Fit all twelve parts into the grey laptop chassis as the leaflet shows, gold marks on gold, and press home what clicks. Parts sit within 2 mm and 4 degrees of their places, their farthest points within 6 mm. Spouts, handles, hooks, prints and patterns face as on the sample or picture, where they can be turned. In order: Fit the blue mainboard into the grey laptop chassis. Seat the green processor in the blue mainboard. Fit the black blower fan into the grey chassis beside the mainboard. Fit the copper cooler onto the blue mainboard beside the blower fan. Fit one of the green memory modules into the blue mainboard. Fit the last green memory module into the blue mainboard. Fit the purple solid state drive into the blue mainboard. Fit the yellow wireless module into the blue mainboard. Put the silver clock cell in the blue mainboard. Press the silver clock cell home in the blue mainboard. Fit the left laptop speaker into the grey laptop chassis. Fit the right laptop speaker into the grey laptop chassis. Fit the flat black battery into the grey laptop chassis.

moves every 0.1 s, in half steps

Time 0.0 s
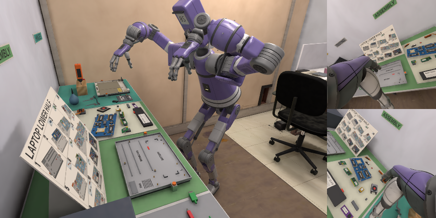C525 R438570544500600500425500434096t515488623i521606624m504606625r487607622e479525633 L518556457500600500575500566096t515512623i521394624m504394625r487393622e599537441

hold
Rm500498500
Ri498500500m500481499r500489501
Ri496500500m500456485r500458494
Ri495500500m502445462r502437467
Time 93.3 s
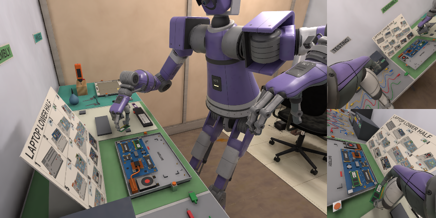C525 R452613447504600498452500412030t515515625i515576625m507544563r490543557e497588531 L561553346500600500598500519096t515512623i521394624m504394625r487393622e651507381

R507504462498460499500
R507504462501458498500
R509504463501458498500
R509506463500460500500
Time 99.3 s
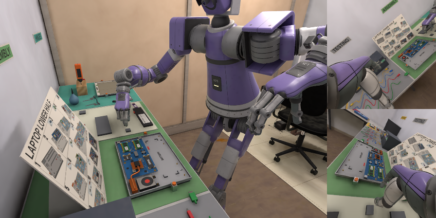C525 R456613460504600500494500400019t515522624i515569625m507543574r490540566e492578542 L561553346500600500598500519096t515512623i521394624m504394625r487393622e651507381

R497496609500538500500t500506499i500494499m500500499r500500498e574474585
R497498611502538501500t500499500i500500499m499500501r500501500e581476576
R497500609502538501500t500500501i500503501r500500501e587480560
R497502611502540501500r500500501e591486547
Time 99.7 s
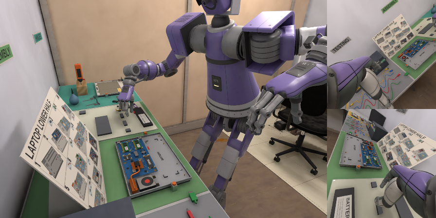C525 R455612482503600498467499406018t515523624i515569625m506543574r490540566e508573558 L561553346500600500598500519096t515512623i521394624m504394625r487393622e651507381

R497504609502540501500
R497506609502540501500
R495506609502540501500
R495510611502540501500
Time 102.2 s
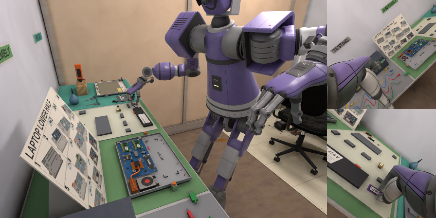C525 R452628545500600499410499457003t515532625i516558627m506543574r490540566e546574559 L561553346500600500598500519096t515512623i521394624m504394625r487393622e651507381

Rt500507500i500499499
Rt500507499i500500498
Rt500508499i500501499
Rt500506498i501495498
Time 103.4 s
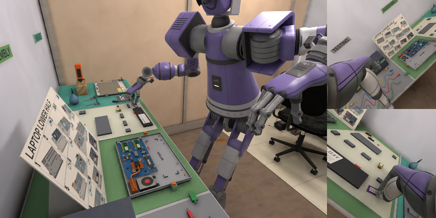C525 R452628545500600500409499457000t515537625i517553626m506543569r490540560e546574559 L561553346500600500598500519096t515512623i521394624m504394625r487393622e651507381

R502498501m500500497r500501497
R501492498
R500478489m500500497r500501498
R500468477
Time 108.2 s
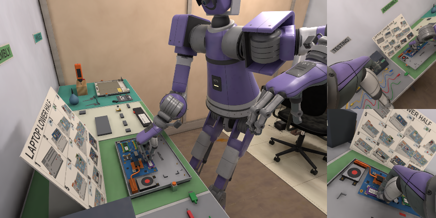C525 R484624402503600491403501478000t514537625i517552626m506544563r490542556e517598484 L561553346500600500598500519096t515512623i521394624m504394625r487393622e651507381

R500508500
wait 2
R500506500t502511496i501489496m500500501
R500502500t501500498i499502499m500499505r500499504
R500500500t501487500i498516500m500500506r500498508
R500498500t501483500i498520500m500498508r500499507
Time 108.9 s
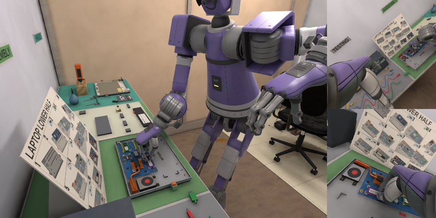C525 R484624402503600491403501478000t514534624i517555625m506544567r490541560e517598484 L561553346500600500598500519096t515512623i521394624m504394625r487393622e651508381

R500492500i498522499m500500504r500499506
R499484502t500493500i499510500m500500502
R494478511m500500502
R489474524m500500503
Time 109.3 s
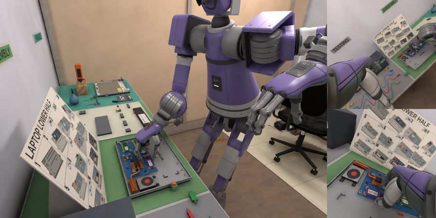C525 R484621403503600491403501478024t515520625i515575626m506543571r490540566e516598484 L561553346500600500598500519096t515512623i521394624m504394625r487393622e651507381

R478472550500498500500i500499500e479502535
R468474572502496501500e473504558
R460478588502496501500e474502574
R457482597504496501500i500499500e477500583
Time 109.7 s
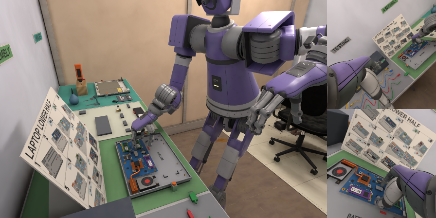C525 R479616414502600491403500476024t515520625i515574626m506543574r490540566e512599495 L561553346500600500598500519096t515512623i521394624m504394625r487393622e651507381

R456486601504494501500e479496590
R455490603e479490595
R453492602502494501500
R453494602502494501500
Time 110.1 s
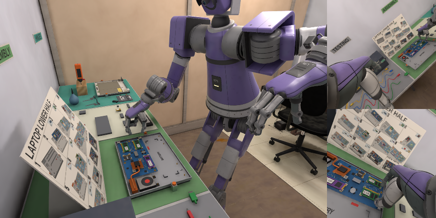C525 R468613437502600493404500472024t515520625i515574626m506543574r490540566e508597514 L561553346500600500598500519096t515512623i521394624m504394625r487393622e651507381

R456496601502494501500
R455496603504496501500
R455498603504496501500
R456500601502496501500
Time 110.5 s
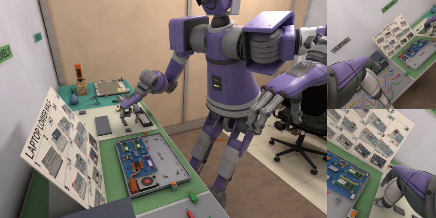C525 R459613458502600495405500468024t515520625i515574626m506543574r490540566e507590535 L561553346500600500598500519096t515512623i521394624m504394625r487393622e651507381

R455502603502496501500
R456502601504494501500
R454502600
R453504602502496501500
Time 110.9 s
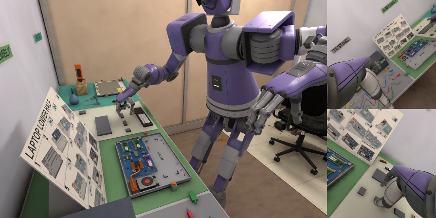C525 R451613476501600496406500465024t515520625i515574626m506543574r490540566e509577554 L561553346500600500598500519096t515512623i521394624m504394625r487393622e651507381

R455506603502496501500
R455508603504494501500
R455510603504494501500
R456512601503496503500
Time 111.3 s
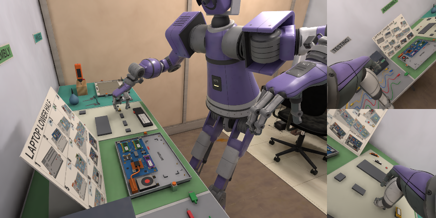C525 R440614500501600498408500461024t515520625i515574626m506543574r490540566e514566565 L561553346500600500598500519096t515512623i521394624m504394625r487393622e651507381

R456514601501496503500
R456518599502496501500
R462522582502496501500e496468518
R472526562e494478511
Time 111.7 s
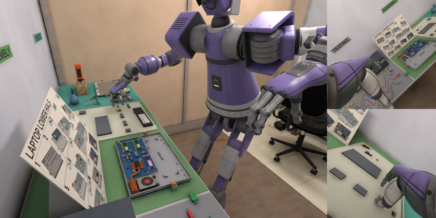C525 R432618519501600499409500458024t515520625i515574626m506543574r490540566e515559570 L561553346500600500598500519096t515512623i521394624m504394625r487393622e651507381

R485524537502498501500
R494518517
R498510506502500501500
hold
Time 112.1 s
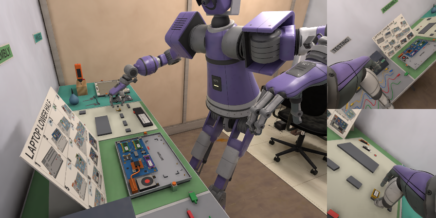C525 R429622525500600500410500457024t515520625i515574626m506543574r490540566e515557570 L561553346500600500598500519096t515512623i521394624m504394625r487393622e651507381

hold
hold
hold
R501510498t500506500i500494500
R501518498
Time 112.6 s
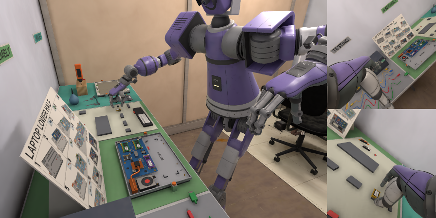C525 R429623524500600500410500457019t515523625i515571626m506543574r490540566e515558570 L561553346500600500598500519096t515512623i521394624m504394625r487393622e651507381

R501522498i500494500
R500518500t500505500i500493500
R500512500t500505500i500494500
R500508500t500505500i500493500
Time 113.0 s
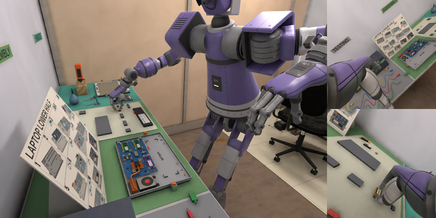C525 R429626524500600500410500457010t515528625i515564626m506543574r490540566e514559569 L561553346500600500598500519096t515512623i521394624m504394625r487393622e651507381

Rt500502500
Rt501504498i501495498
Rt501507498i501492497m500500498r500500498
Rt501510498i502490497m500500497r500500497
Rt501510498i502490498m500500497
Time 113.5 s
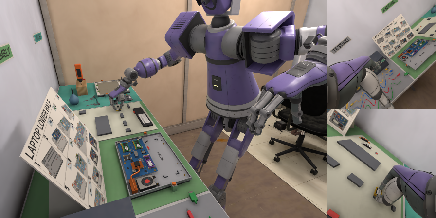C525 R429626524500600500410500457007t515530624i516560625m506543572r490540564e514559569 L561553346500600500598500519096t515512623i521394624m504394625r487393622e651507381

Rt501510498i502491498m500500497r500500497
R502502501t501509498i501490497m500500497r500500497
Rt501510497m500500497
Rm500500497r500500497
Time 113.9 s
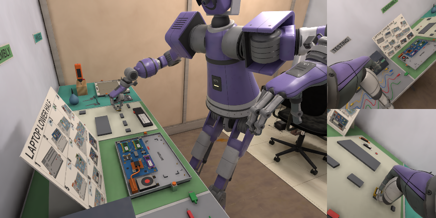C525 R429626524500600500410500457004t515532624i516559625m507544569r490540561e514559569 L561553346500600500598500519096t515512623i521394624m504394625r487393622e651507381

hold
Rm500500497r500501497
hold
R500502500m500500497
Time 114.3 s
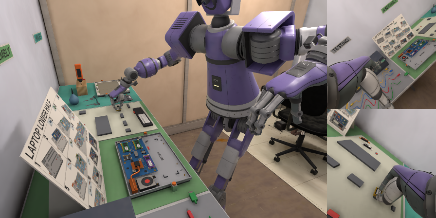C525 R429626524500600500410500457004t515532624i516559625m507544565r490541557e514559569 L561553346500600500598500519096t515512623i521394624m504394625r487393622e651507381

R500496500m500501498r500501499
R501490498
R503478491500496500500
R505468479500492500500m500501499r500501499
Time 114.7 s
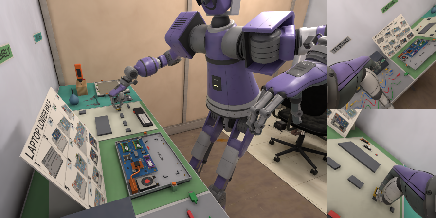C525 R429624524500600500410500457004t515532624i516559625m507545563r490542556e514558570 L561553346500600500598500519096t515512623i521394624m504394625r487393622e651507381

R513464452498482499500
R520466426498472499500
R526472407498466499500
R527476399498462499500
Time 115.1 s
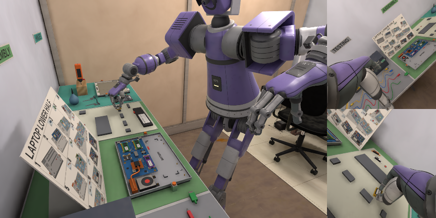C525 R434616507500600499421500439005t515532624i516559625m507546563r490543556e510555570 L561553346500600500598500519096t515512623i521394624m504394625r487393622e651507381

R528482396499462497500
R530484392499460497500
R530488392498460499500
R530490390498460499500
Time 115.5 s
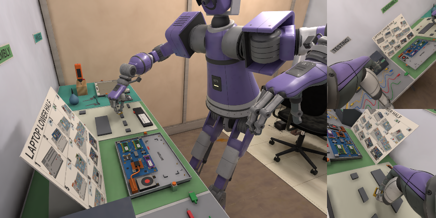C525 R440614485501600499441500419005t515532624i516559625m507546563r490543556e497551567 L561553346500600500598500519096t515512623i521394624m504394625r487393622e651507381

R530494392499460497500
R528496397499462497500e444530448
R528498396496462499500e463566436
R530498390496460499500e470580424
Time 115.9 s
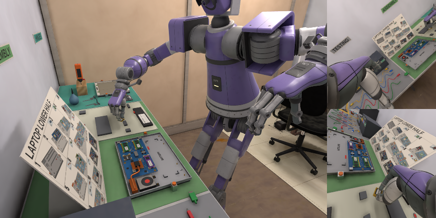C525 R447613464503600499465500406005t515532624i516559625m507546563r490543556e485556556 L561553346500600500598500519096t515512623i521394624m504394625r487393622e651508381

R529498389499458497500
R530500392499460497500
R530504392499460497500
R529504394498462499500
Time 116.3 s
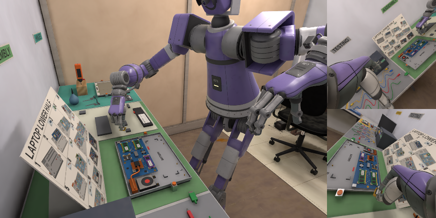C525 R453613442505600500493500400005t515532624i516559625m507546563r490543556e478569537 L561553346500600500598500519096t515512623i521394624m504394625r487393622e651507381

R530506392498460499500
R530510392500460500500
R529514394501462498500
R530518396501462498500
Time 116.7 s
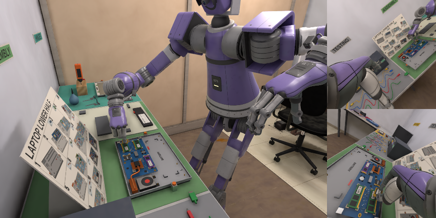C525 R459616420506600502521500402005t515532624i516559625m507546563r490543556e473575514 L561553346500600500598500519096t515512623i521394624m504394625r487393622e651507381

R524522413498468499500
R520524433498476499500
R511522462500486500500
R504516482500494500500
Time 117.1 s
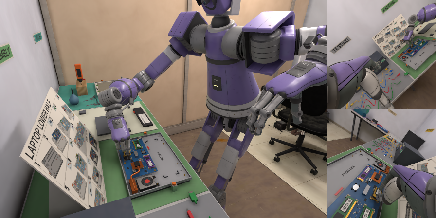C525 R463620408506600503536500407005t515532624i516559625m507546563r490543556e473576497 L561553346500600500598500519096t515512623i521394624m504394625r487393622e651507381

R499510496
hold
hold
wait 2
R497504503495500496500
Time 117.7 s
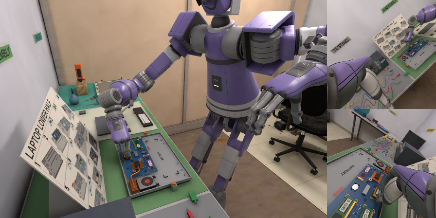C525 R463621408506600502536500407005t515532624i516559625m507546563r490543556e474577497 L561553346500600500598500519096t515512623i521394624m504394625r487393622e651507381

R495506507492498493500
R495506507
R497504501499500497500
R501506498
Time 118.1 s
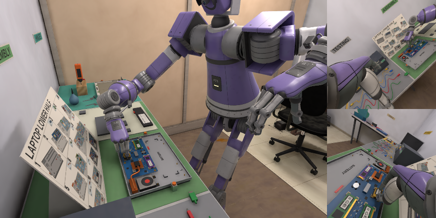C525 R462622409509600499537496407005t515532624i516559625m507546563r490543556e474577498 L561553346500600500598500519096t515512623i521394624m504394625r487393622e651507381

R501508498
R500510500
R499510502
R500508500
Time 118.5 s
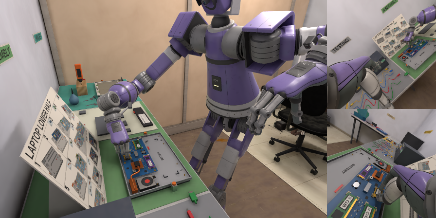C525 R462624408509600499536496407005t515533624i516559625m507546563r490543556e475578497 L561553346500600500598500519096t515512623i521394624m504394625r487393622e651507381

R500506500
hold
hold
R499512502
R499518502
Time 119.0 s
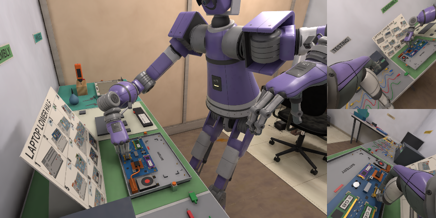C525 R462624408509600499536495407005t515532624i516559625m507546563r490543556e475578497 L561553346500600500598500519096t515512623i521394624m504394625r487393622e651507381

R499522502
R499526502
R500530500
R500534500
